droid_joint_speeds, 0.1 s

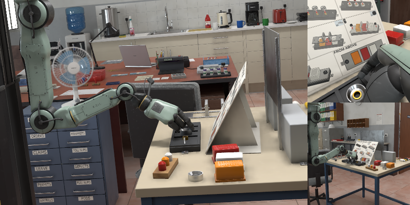R joints -1 -9 119 -9 -57 68, 600 23 60, 53 44 -72, 64 -77 -1, 38, tips 19 16 149, 19 95 150, 8 52 81, -13 50 72. Torso joints 673. Base. Camera 656 -1916 557, -8 98 -20, 99 7 -9

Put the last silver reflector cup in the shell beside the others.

[0.45, 0.11, 0.15, 0.39, -0.21, -0.46, 0.62, 0.000, 0.000, 0.000, 0.000, 0.000, 0.000, 0.000, -0.003, 0.014, 0.000, -0.003, 0.018, 0.000, 0.000, 0.000, 0.00]
